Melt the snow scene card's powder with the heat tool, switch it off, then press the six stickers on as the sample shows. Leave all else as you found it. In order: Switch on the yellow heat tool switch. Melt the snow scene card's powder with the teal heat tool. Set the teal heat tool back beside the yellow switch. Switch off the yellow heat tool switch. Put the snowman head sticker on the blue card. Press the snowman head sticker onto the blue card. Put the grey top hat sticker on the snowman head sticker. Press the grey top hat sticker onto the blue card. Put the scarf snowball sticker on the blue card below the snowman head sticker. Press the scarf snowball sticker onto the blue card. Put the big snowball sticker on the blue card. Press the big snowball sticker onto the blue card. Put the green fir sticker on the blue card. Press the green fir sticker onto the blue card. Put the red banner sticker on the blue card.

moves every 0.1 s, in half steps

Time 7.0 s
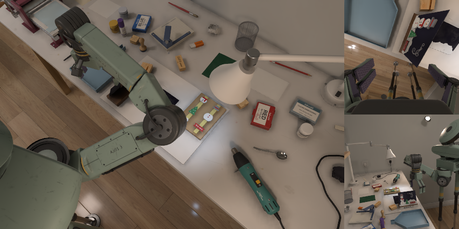C562 R430682386500600500594500466120e490647323

hold
R500496500
R500482500e500482500
R500466500e500464500
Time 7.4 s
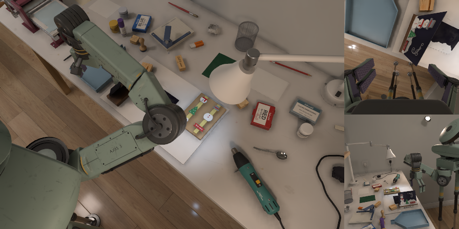C562 R431679386500600500594500466120e490645323

R500454500e500454500
R500448500e498454501
R500450500e498454501
R499454498e500456500
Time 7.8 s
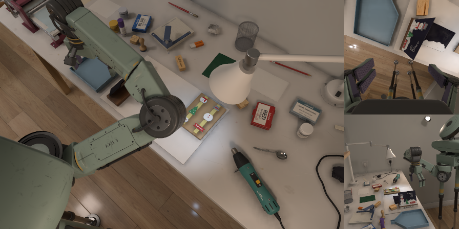C562 R430668386500600500594500466120e490635323

R500456500e500456500
R500456500e500456500
R500464500e502460499
R500480500e502470499
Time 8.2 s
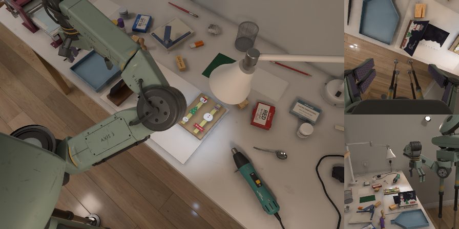C562 R430660386500600500594500466120e490626323

hold
hold
hold
hold
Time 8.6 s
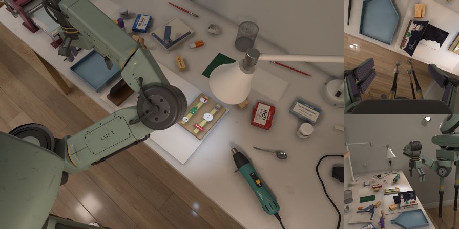C562 R430660386500600500594500466120e490624323

hold
B498498500
B491492500
B480482500
B471473500
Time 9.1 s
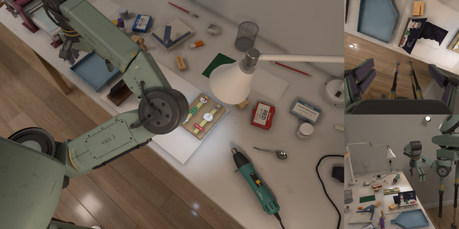C562 R432660381500600499594500466120e492624318

B465468500
B463467500
B467470500
B473476500
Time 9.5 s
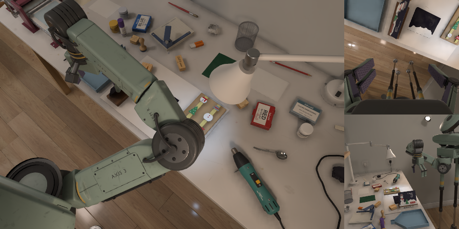C562 R440659362500600500594500466120e500624300

B482484500
hold
hold
hold
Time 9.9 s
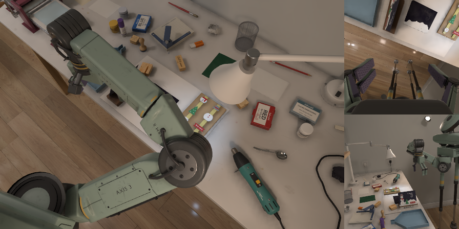C562 R442659356500600500594500466120e502624294

hold
hold
hold
R499494496500502503460
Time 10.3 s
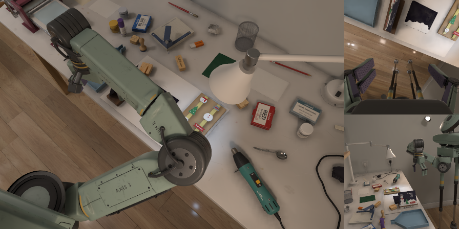C562 R442659357500600500594500466120e502624294

R500464474496508524460
R500430449492514545460
R503412436491518556460
R502410435488520558460e523540436
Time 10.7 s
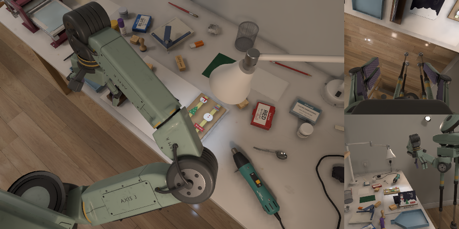C562 R442647348473596497587523457100e506630285

R502412438488520558460e517536438
R502412438488518558467e516542439
R505414435489518557500e511542440
R509418434489516554500e508544440
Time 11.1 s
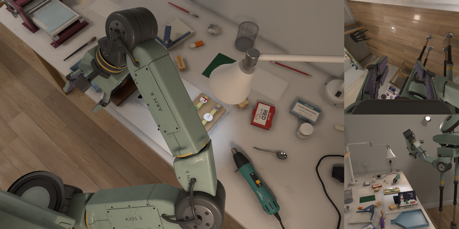C562 R443628334436577497564551443063e510638272

R520424425486508547500e506542447
R529434418484498538500e502532458
R537442415485492532500e501532459
R541444414486492531500e500532464
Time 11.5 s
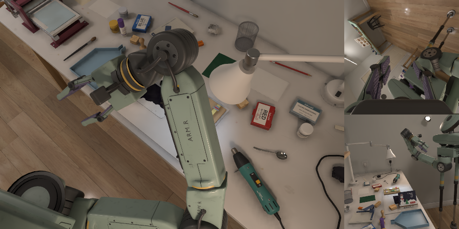C562 R449614317416554492546562437058e510646261

R543446412486492531500e497530461
R544450414485492530500e495526458
R546458413483488524500e495520468
R549464407482482519500e496518475
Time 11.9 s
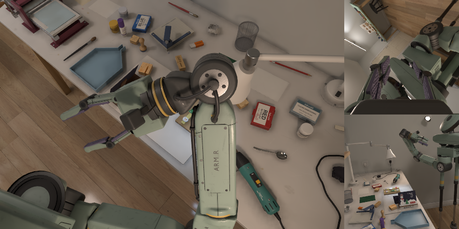C562 R458603299408535482537564433058e509651252

R550474409480476513500e507538512
R550480415479472506500e522570579
R550488425479468496500
R547494437480466488500e513556668
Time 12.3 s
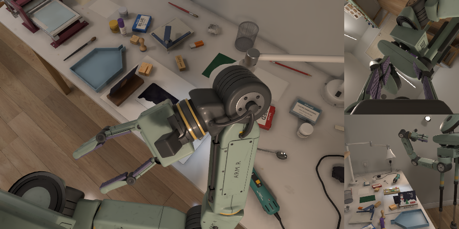C562 R469599280412527461547556432058e512662264

R539496449485464478500e496538702
R535504464488460469500e475504704
R530506474495456461500e455472691
R526508482505456458500e433452683
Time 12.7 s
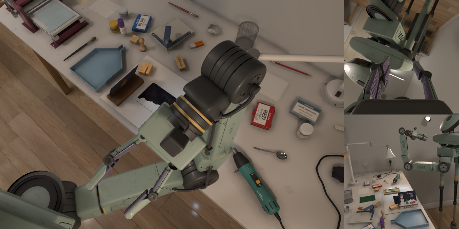C562 R476599271433541438574537444058e508663305

R529516492516456462500e415438667
R542530498527456466500e397434653
R555546505533456474500e393434626
R570560514536458481500e394442602
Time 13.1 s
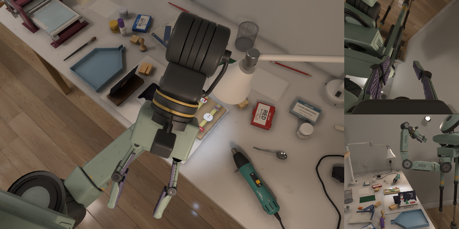C562 R485605270466565432594523476058e488650336

R577570523535462490500e410458574
R580572531533464494500e427468553
R577572533530468496500e431468542
R574572536527472499500e429458536
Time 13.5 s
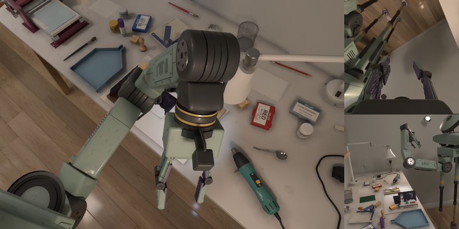C562 R501620276485582444598521506058e472642348

R571574538524476499500e430452527
R571574538524478499500e441450516
R569576539524480499500e462464507
R568576538522482498500e474464500
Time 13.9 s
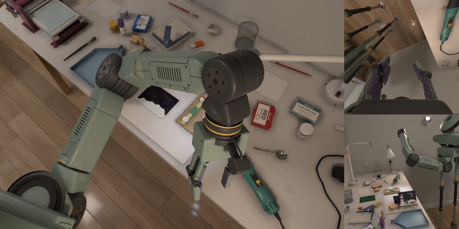C562 R516636284492590458595519524058e461633352

R569580535523482497500e488472494
R566578529523486497500e508490491
R565582520523490497500
R562586514523490497500
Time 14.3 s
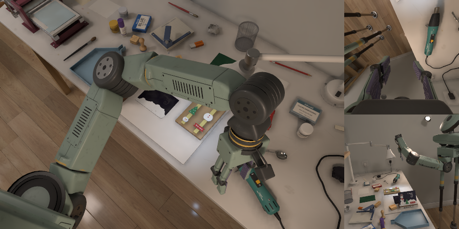C562 R531653290496596473592514537058e462631350

R561588510523492497500
R560586508523494497500
R560588508523494497500
R560588508523492497500
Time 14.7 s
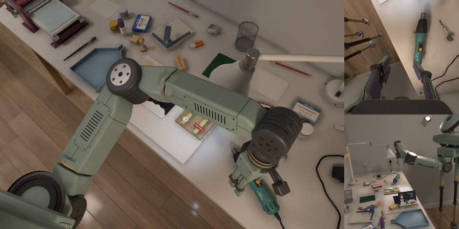C562 R544672292498599489590506543058e471633346

R552586507519494495500
R537584504513496497500
R521566504
R510536500503500498500
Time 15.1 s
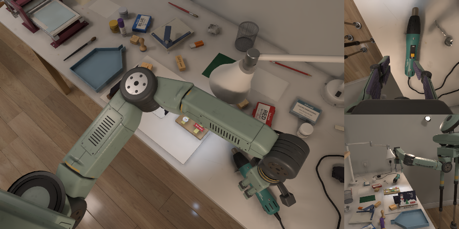C562 R552689294499600499589501546058e477637343

hold
R500500500
hold
hold
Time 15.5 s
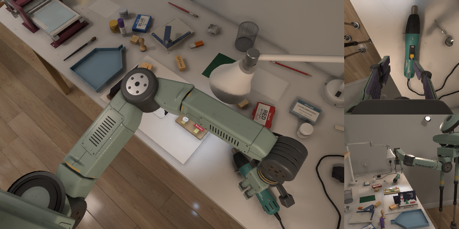C562 R553691294500600500589500546058e477638343

hold
hold
R494526505500502500500
R489550512500504500500
R490548510
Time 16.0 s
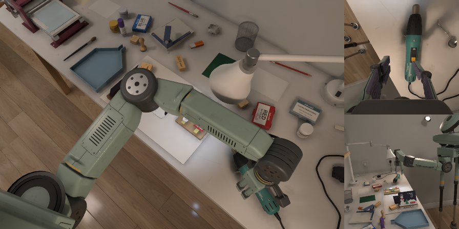C562 R551696295500600500589500545058e476640345

R497526502
R497510505
R493502513
R492502519
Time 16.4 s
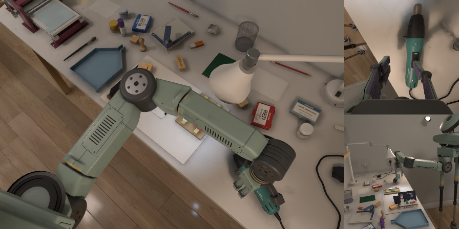C562 R550699296500600500590500544058e475642346

R492498516
R495486509
R500474503502500503500
R515482496517500509500
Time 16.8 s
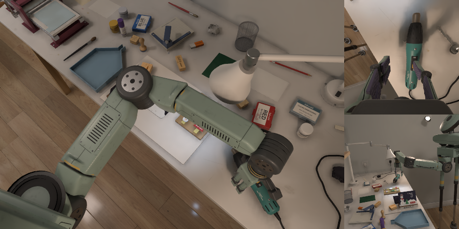C562 R549697299499600501590500544058e473640347

R531500491534500517500
R537510489542500521500
R536510487542500521500
R536508487543500519500
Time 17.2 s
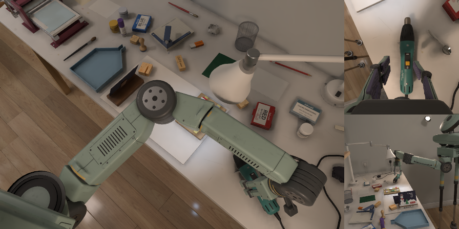C562 R556698297486595527590501544058e490636330

R533508490539500517500
R521504494526502510500
R508502497
hold
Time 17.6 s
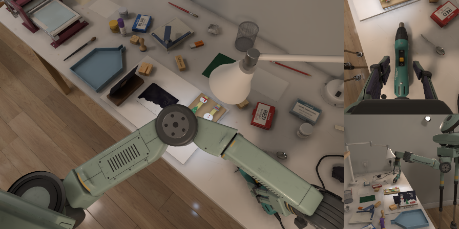C562 R561698295478587545590500544058e498637317

R500500500500500500500
hold
hold
hold
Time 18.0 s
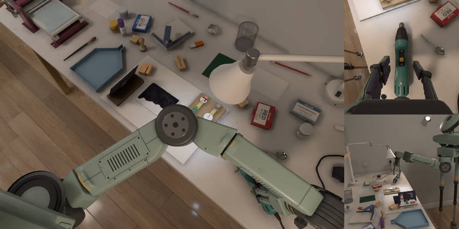C562 R561698295478587545590500544058e499637317

R489498499484500492500
R477494500468500485500
R470490504461500480500
R470490501459500481500
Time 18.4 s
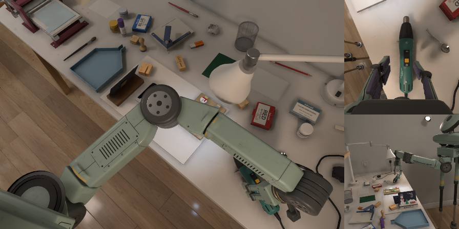C562 R556697295489596525590500544058e490635329

R473490498459500481500
R476494501461500483500
R481504502473500488500
R487518503485498494500
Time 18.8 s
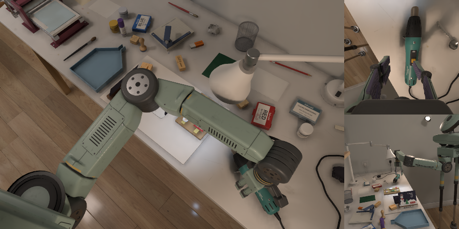C562 R551697295499600502590500544058e477639343

R494522502
R498518501497500500500
R500510500
hold
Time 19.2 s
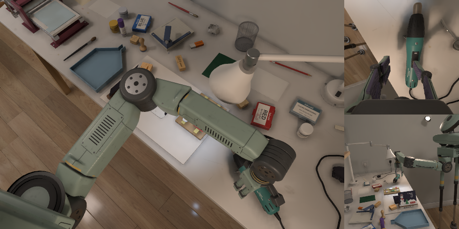C562 R551699296501600500590499544058e475641345

hold
R495506507
R493506513
R492506516
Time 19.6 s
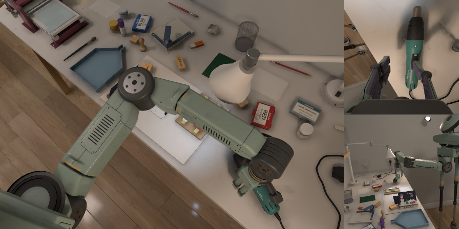C562 R550700297501600500590499544058e474641346

R493502513
R495490507
R500478503502500503500
R515482496517500509500
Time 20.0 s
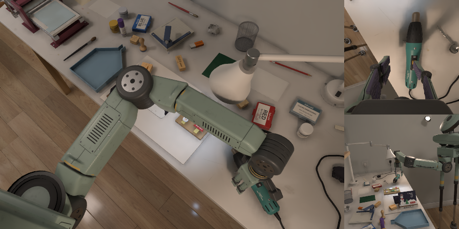C562 R550697299499600502590500544058e473640347

R529500492534500517500
R537510489542500521500
R537510489543500522500
R535508490545500521500
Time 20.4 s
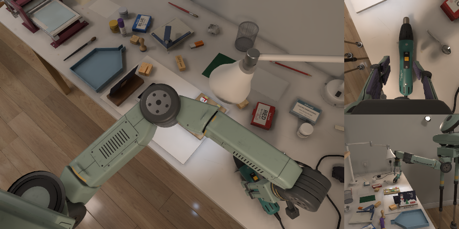C562 R557698296484594530590501544058e489636330

R533506490539500517500
R521504491526500510500
R508502497
hold
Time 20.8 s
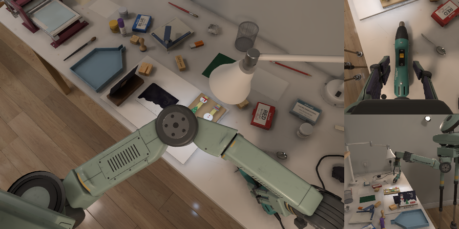C562 R561699295478587544590500545058e499637317

hold
hold
hold
hold
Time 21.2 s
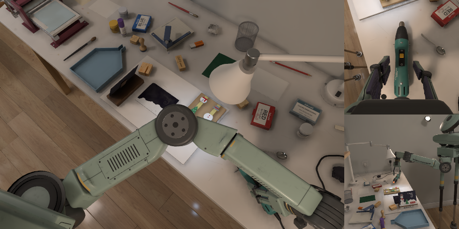C562 R561699295478587544590500544058e498636317

R500534500501500502500
R500564500e508514494
R500560500e505508493
R500530500
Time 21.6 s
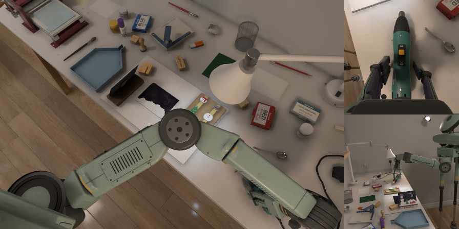C562 R561709295477586545590501544058e500639316

R502514499
hold
R500500500
R498498501500500500474
